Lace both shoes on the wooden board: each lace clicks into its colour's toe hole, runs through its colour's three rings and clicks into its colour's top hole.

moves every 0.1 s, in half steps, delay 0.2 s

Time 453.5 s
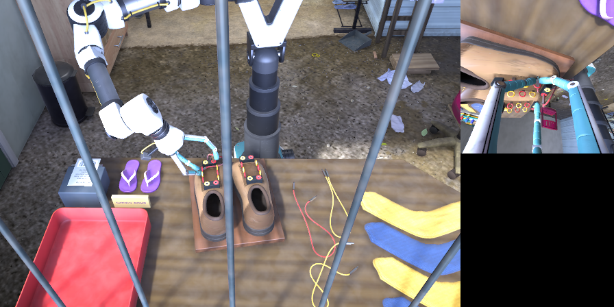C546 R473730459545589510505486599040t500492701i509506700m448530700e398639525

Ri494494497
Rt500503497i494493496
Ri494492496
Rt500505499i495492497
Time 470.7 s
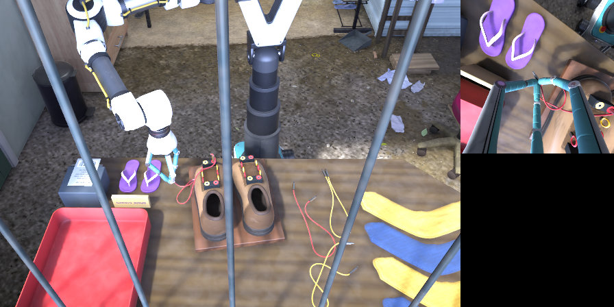C546 R448737459500600500600500505001t500495698i508505698m495502698e397635527

R501366503500406500500
R501366503502404501500
R503364503501404503500
R503364503501404503500e500470504
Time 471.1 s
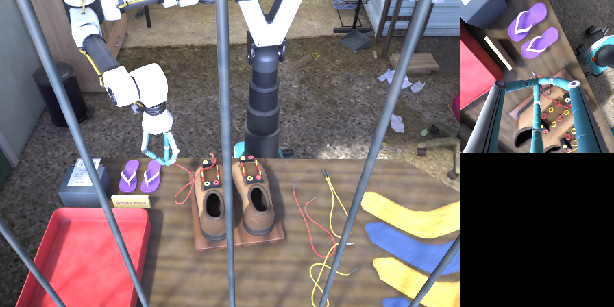C546 R448715459500600499584500554001t500495698i508505698m495502698e395631531

R503364503500404500500e501470503
R503364503500404500500e503470499
R503366503500404500500e507468492
R501366503500404500500
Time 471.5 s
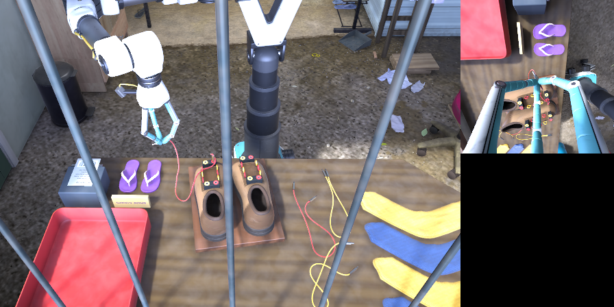C546 R448693459500600500543500590001t500495698i508505698m495502698e395626531

R499368504500404500500
R493374508499404502500
R476390517493404502500
R458410525486404499500
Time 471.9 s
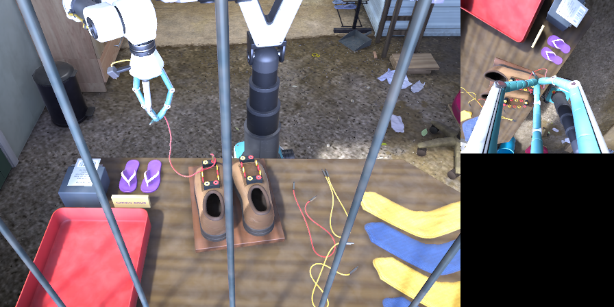C546 R448671459501600499489501599001t500495698i508505698m495502698e397621529

R434436537480406496500
R421456542477412498500
R427476538478432500500
R445486530482452502500
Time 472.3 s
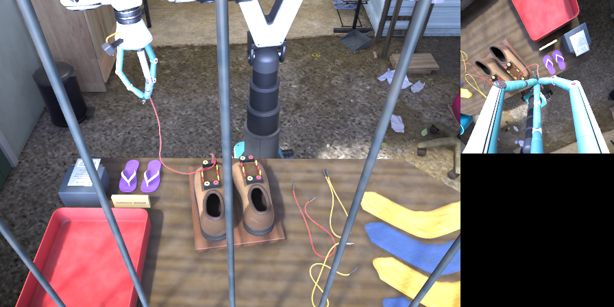C546 R440656463504600492439508579001t500495698i508505698m495502698e393623538

R471494519489472502500
hold
hold
hold
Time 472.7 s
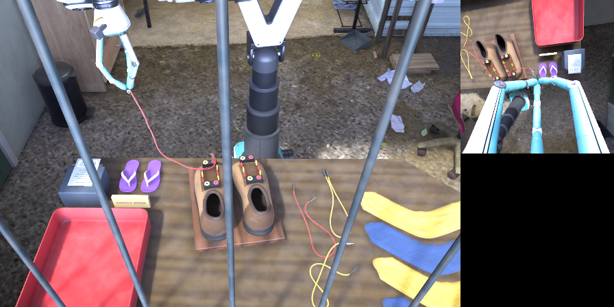C546 R431654467507598484420515558001t500495698i508505698m495502698e390627546

hold
hold
hold
hold
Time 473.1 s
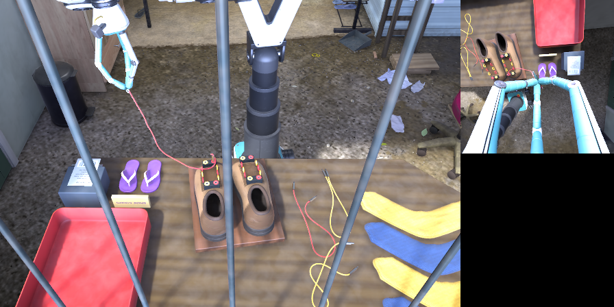C546 R431654467507598484419515557001t500495698i508505698m495502698e390627546

hold
hold
hold
hold
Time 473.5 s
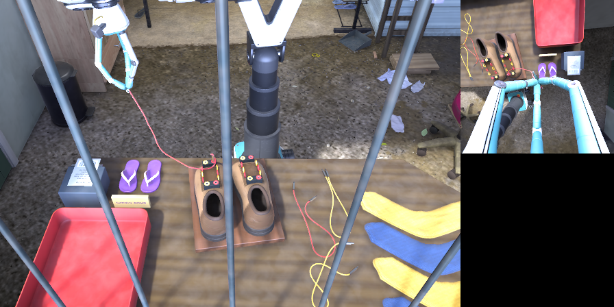C546 R431654467507598484419515557001t500495698i508505698m495502698e390627546

hold
R503498503499500502500
R507510505499496504500
R515528506499488508500
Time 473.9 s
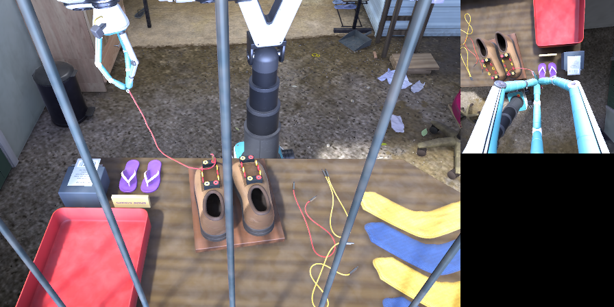C546 R431654467507598484419515557001t500495698i508505698m495502698e390627546

R528558511501476515500
R541588516501466520500
R552612520503456527500
R558624522504452529500
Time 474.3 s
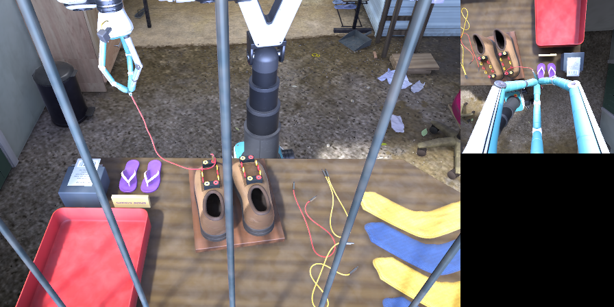C546 R433661467502599484414510550001t500495698i508505698m495502698e390628547

R560630523506448530500
R562630522508448529500
R567624511510448530500
R576612497513450528500
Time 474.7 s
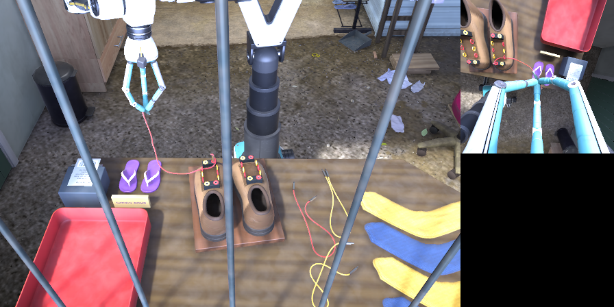C546 R441682471490598485403494525001t500495698i508505698m495502698e390630544

R587598474514450529500e551474378
R598584457514450529500e571468356
R603574444516450530500e593472343
R604570442517452528500e605486350
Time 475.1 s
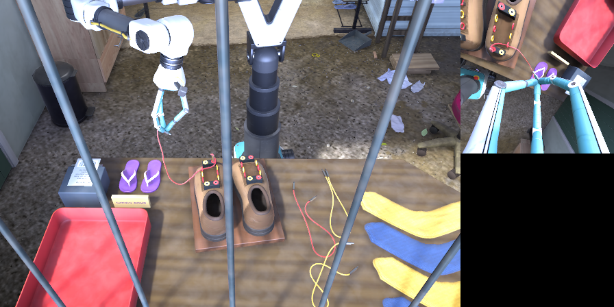C546 R453701469477596488403476495001t500495698i508505698m495502698e399626524

R598566448515458523500
R584560460512466518500
R568550475507476509500
R551542485502484505500
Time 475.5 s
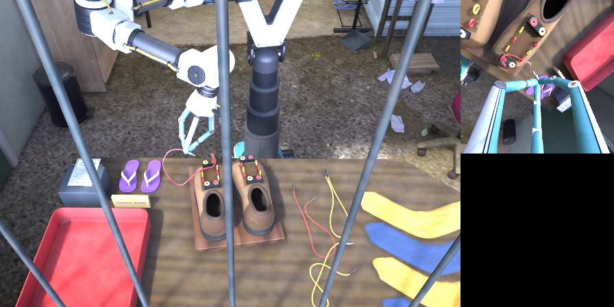C546 R469713460465593489413463467001t500495698i508505698m495502698e417625500

R538534491500490500500
R530526494498492499500
R520516497
hold
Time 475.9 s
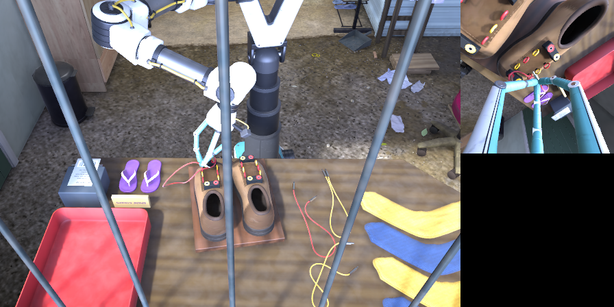C546 R477720457463592488418461458001t500495698i508505698m495502698e425627493

hold
hold
hold
hold
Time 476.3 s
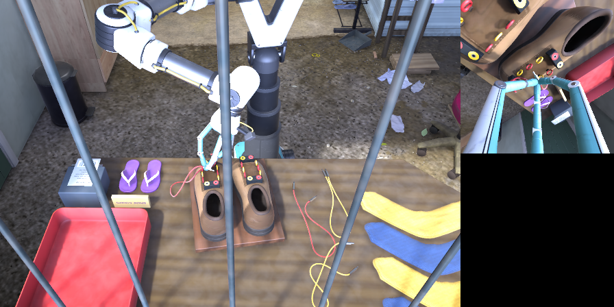C546 R479722456463592487419461457001t500495698i508505698m495502698e426628493

hold
hold
hold
hold
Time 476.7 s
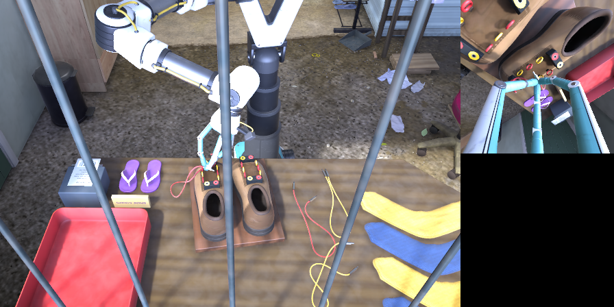C546 R479722456463592486419461457001t500495698i508505698m495502698e426628493

hold
hold
R504502506499500497500
R504506506500500496500
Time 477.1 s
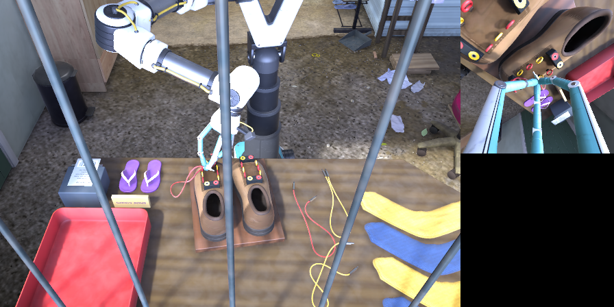C546 R479722456463592486419461457001t500495698i508505698m495502698e426628493

R506510507
R507512503
R510512502
R513508501
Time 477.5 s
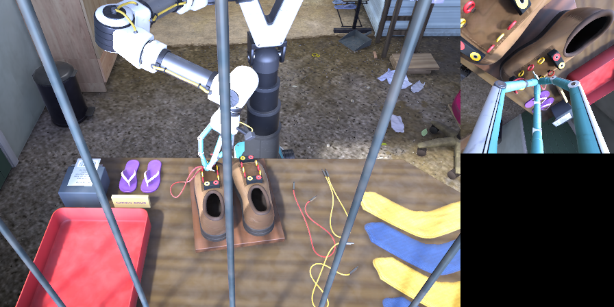C546 R480723457465593486418463457001t500495698i508505698m495502698e425629493

R513506501499494497500
R513506501500488496500
R510506502500482496500
R506504500498480493500
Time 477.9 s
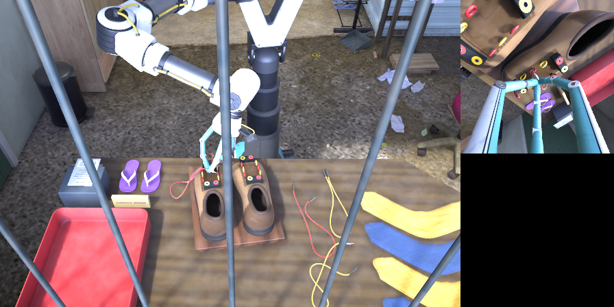C546 R481725456466593486418463456001t500495698i508505698m495502698e426630493

R503498499498482489500
R498494499499488480500
R495494502500490472500
R493500502503490465500
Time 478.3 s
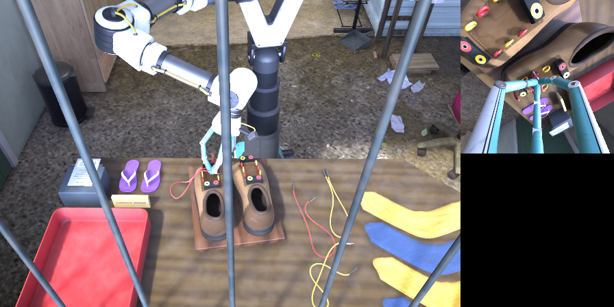C546 R483726456472594482422467447001t500495698i508505698m495502698e422630496

R493504502501486458500
R496504500502484451500
R494506500502486445500
R492504499502488445500
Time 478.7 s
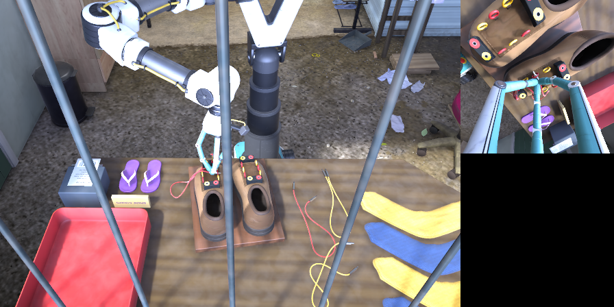C546 R483727455493598482420484442001t500495698i508505698m495502698e409633508

R494502498501492460500
Ri493495498
hold
hold
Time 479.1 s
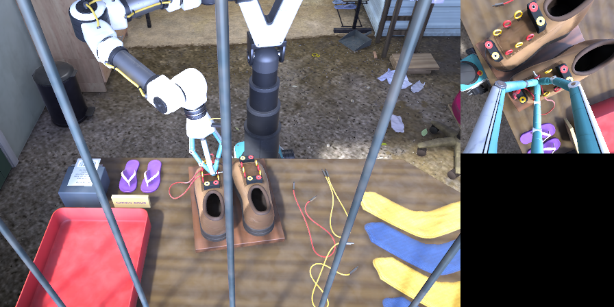C546 R483728455522596485423507436001t500495698i508505698m494503699e400636520

hold
Rt500499500i504502500m501500500
Rt500499500i503502499m500499500
Rt500500501i503502499m500499500
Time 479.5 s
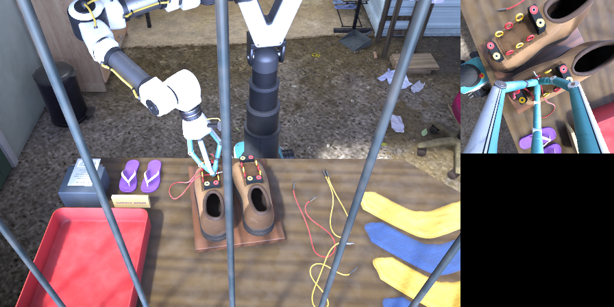C546 R483728455523596485424508436001t500495698i508505699m494503699e400637521

Rt500500501i503502500m500499500
Rt500500501i501501501
Rt500500499i500500501
hold
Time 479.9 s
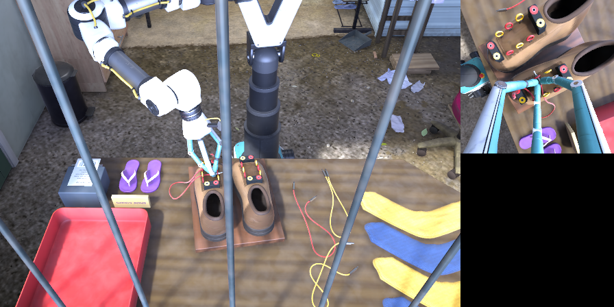C546 R483728456523596485424508436005t500496699i512508698m493504699e400637521

hold
hold
R506488502500500500500e499490502
R505480504e499488504
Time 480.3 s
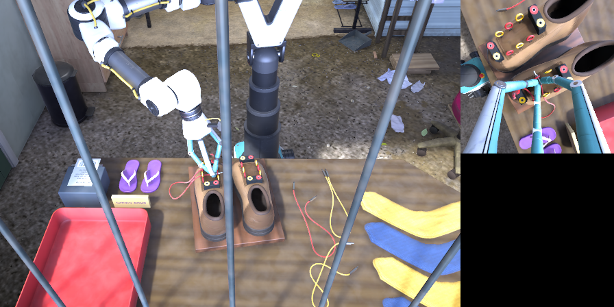C546 R483728456523596485424508436004t500496698i512508699m493504699e400637521

R509472505499496508500e501488496
R513472505500490517500e513490477
R520478504498480532500i501500500e530484450
R524486499499474542500e550480425
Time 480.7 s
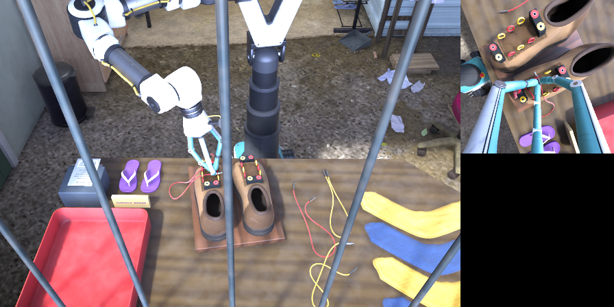C546 R484725456521597485425506434005t500495698i512508699m493504699e401635519

R529492498498468549500e570474409
R531494497501466552500
R531496497503466553500
R531496497506466552500
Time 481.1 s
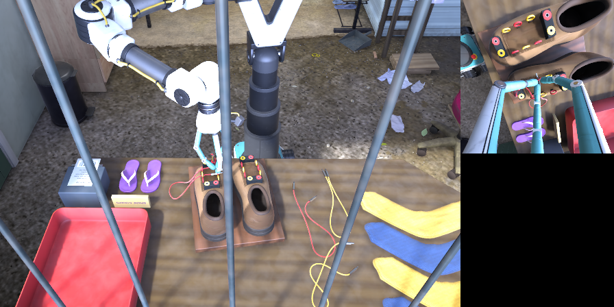C546 R487723455498599486438488422005t500495698i513508699m493504699e412631505

R529498498507468548500
R524498499507472543500
R516498502506482530500
hold
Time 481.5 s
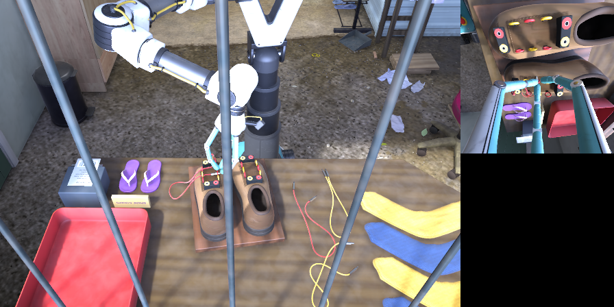C546 R490723455473595486459476412005t500495698i513508699m493504699e429627491

hold
hold
hold
hold
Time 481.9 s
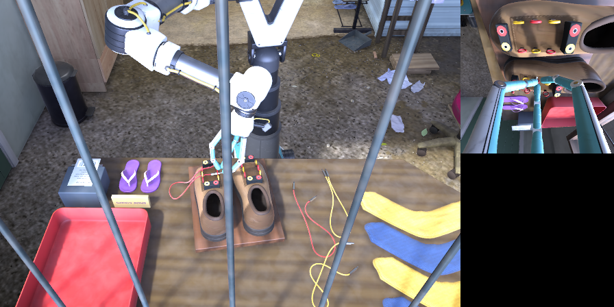C546 R490723455467593486464474410005t500495698i513508699m493504699e433627488

Rt500490502i501500501m489506500
Rm485509503
Rt500492501m484510503
Rm484510502
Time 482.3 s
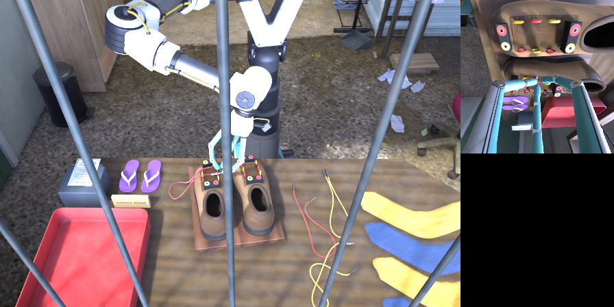C546 R490723455467594486464474410018t500487700i514508700m484509700e433627488

Rm486508501
Rm486508500
Rm486508499
Rm487507498
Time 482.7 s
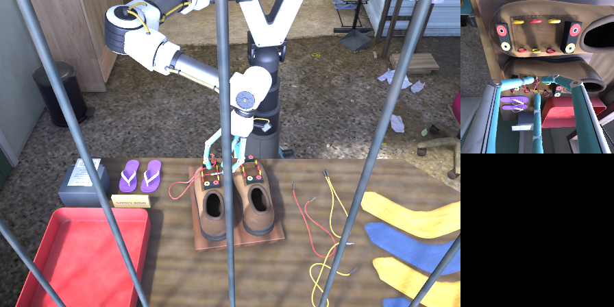C546 R490723455467594486464474410034t500485699i514508700m466520702e433627488

Rm487507498
Rm491505498
hold
hold
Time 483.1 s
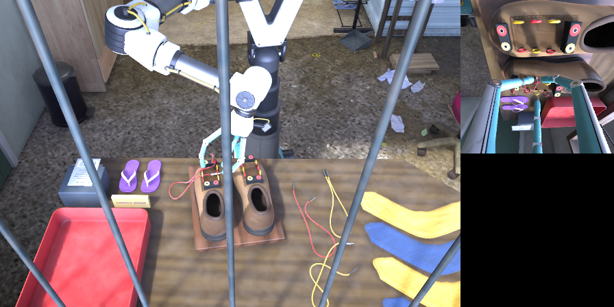C546 R490723455467594486464474410047t500485699i514508700m450529700e433627488

R497502501500504496500
R494508500500510494500
R490514498501512492500
R490518498501510492500
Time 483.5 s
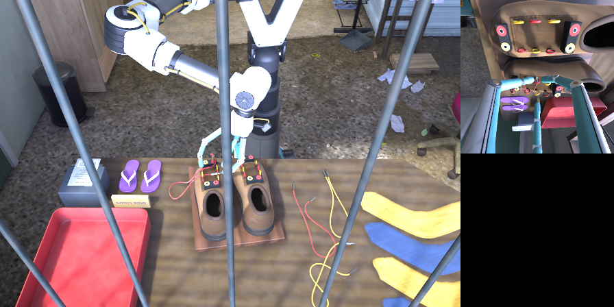C546 R490724455469594487462475411048t500485699i514508700m448530699e432627489

R494518500
R497514503499504497500
hold
R501502503
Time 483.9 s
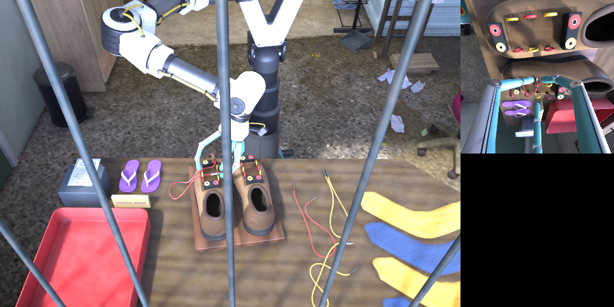C546 R488727454471595489457477413048t500485699i514508700m448530699e430629490

R501500503500500500500
hold
hold
hold
Rt500507500i492495499
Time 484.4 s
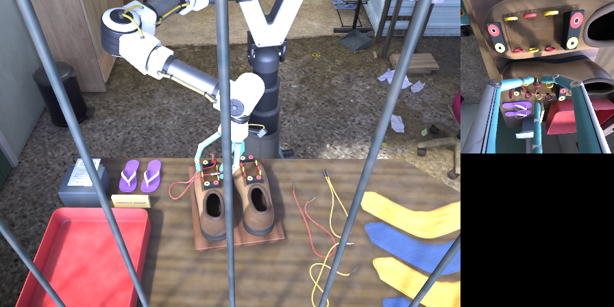C546 R488728454472595489457477413048t500485699i514508700m448530699e430630490

hold
Ri494496500
hold
Ri497498500
Rt500502500i495497499
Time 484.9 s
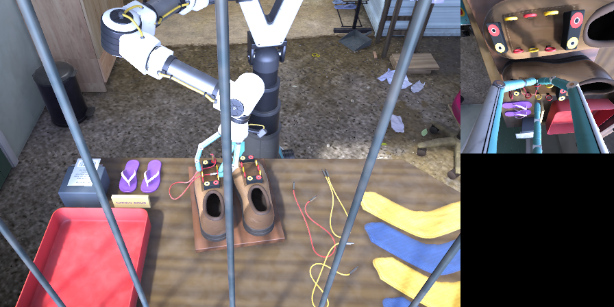C546 R488728454472595489457477413039t500491700i507504700m448530699e430630490

Rt500503499i494497498
Ri494496497
Rt500503499i494496497
Rt500503499i494495497
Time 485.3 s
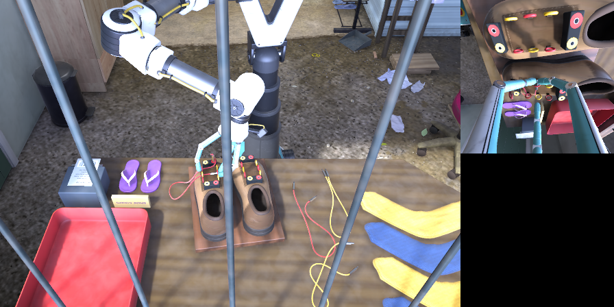C546 R488728454472595489457477413037t500491700i505504700m448530699e430630490

hold
hold
R506496500
R509496499499500502500
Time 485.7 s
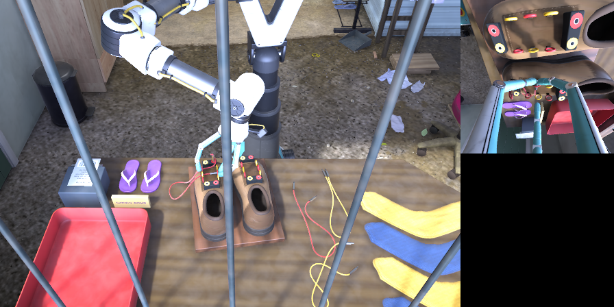C546 R488728454472595489457477413037t500491700i505503699m448530699e430630490

R515496499499498508500
R517496500499496513500
R514498501
hold
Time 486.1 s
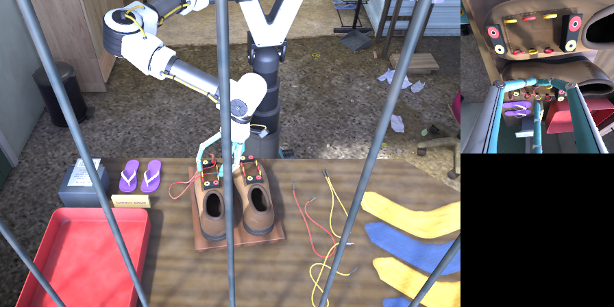C546 R490727454469594488458475413037t500491700i504504699m448530699e433629488

hold
hold
hold
hold
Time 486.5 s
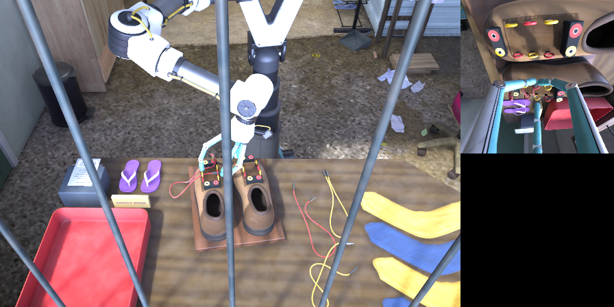C546 R490727454466593488459474412037t500491700i504504699m448530699e435629487

Rt500491500i509505500
Rt500490499i509505499
Rt500490499i509505499
Rt500498500i505503500
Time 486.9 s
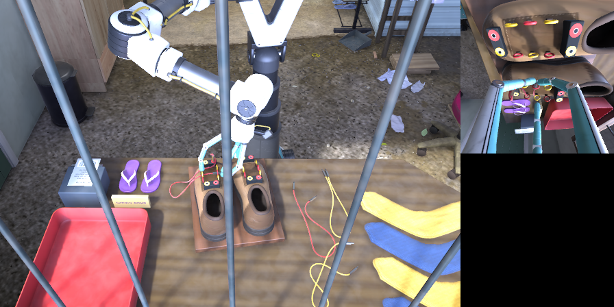C546 R490727454466593488459474412046t500484699i510507699m448530699e435629487

Rt500502501i502500501
Rt500504501
Ri499499501
hold
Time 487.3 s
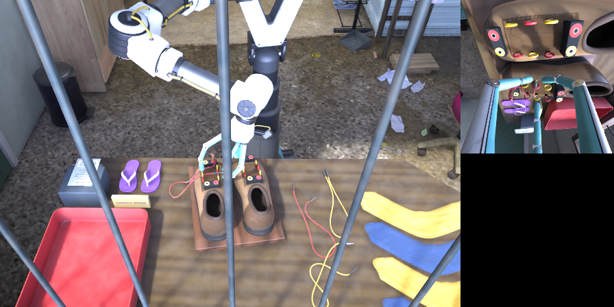C546 R490727454466593488459474412050t500483700i514509699m448530699e435629487

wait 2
R497498503499506497500
R492498503500510494500
R488500504499514491500
R488500504499514491500
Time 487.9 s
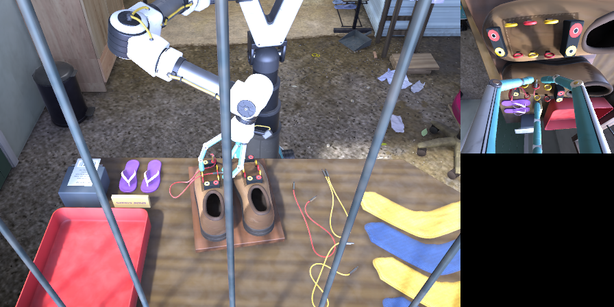C546 R490727454467594489458474413048t500484700i513508699m448530699e434629487

R492500503500510494500
R497498503
hold
hold
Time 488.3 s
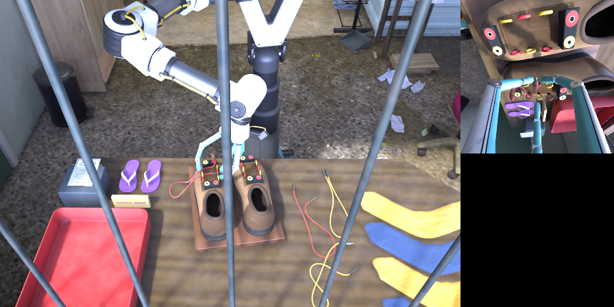C546 R488728454471595491451477416048t500484700i513508699m448530699e430630489

Rt500507500i494496500
hold
hold
hold
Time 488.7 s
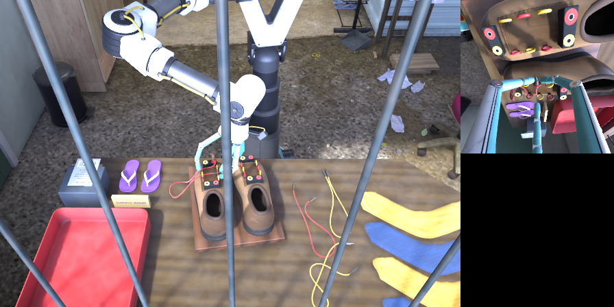C546 R488728454471595491450477416041t500490700i509506700m448530699e430630490

Rt500503499i497497499
Rt500504498i495496499
Rt500505498i494496499
Rt500505498i494495498
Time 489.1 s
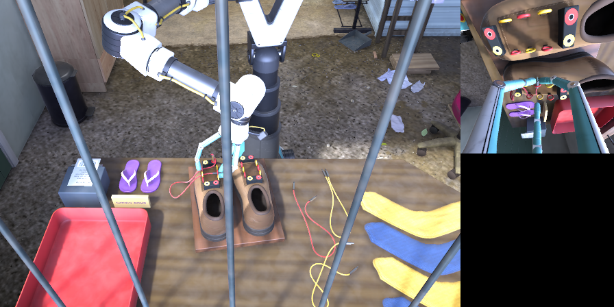C546 R488728454471595491450477416040t500491700i509505700m448530699e430630489

Rt500505499i493494497
Ri493493496
hold
hold
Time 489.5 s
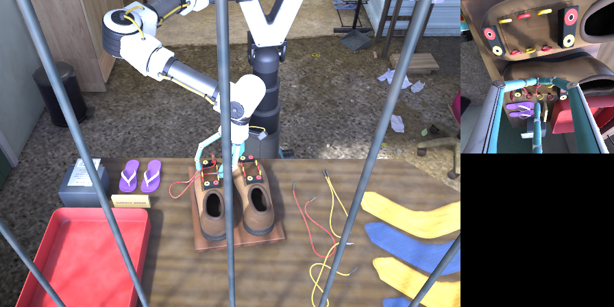C546 R488728454471595491451477416039t500491700i508505700m448530699e430630489

R506496502
R510492502
R519490501499500502500
R523490500500498504500
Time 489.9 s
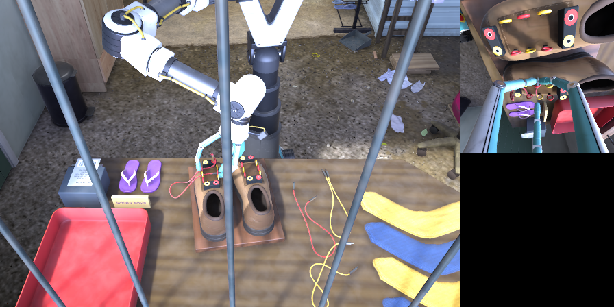C546 R489728454471595491450477416039t500491700i507505700m448530699e431630489

R526492499500498506500
R523494500500498506500
R517494500
Re510494495
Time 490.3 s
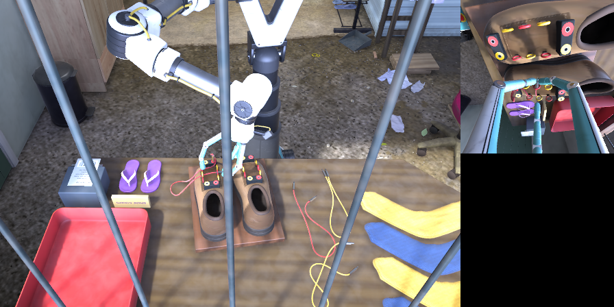C546 R492727454468594491452476416039t500491700i507505699m448530699e435630487

hold
R503498503
hold
hold
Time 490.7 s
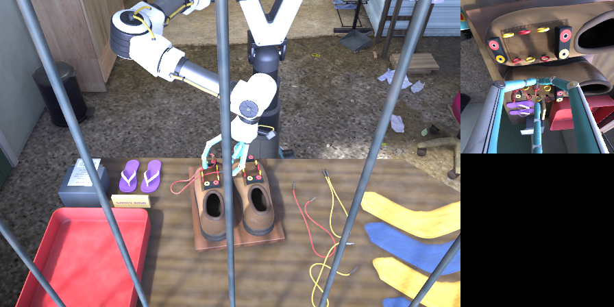C546 R493726454467594491452475416039t500491700i507505699m448530699e437629486

R506498500
R513498499
R520498497
R523496496
R527490497501498498500
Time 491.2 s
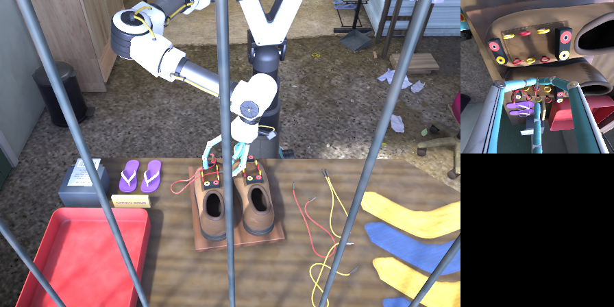C546 R494726454468594491452475416039t500491700i507505699m448530699e438629485

R530480501502496494500
R529466507508490484500
R531454514513484473500
R536444518515482467500
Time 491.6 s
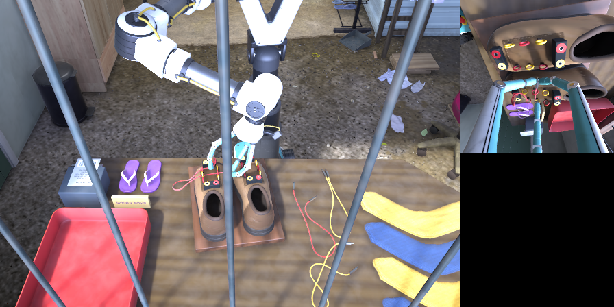C546 R499725453469595491453477415039t500491700i507505699m448530699e439628484

R544440519514482469500
R557436518509488476500
R567432515507494483500
R577428513502500490500
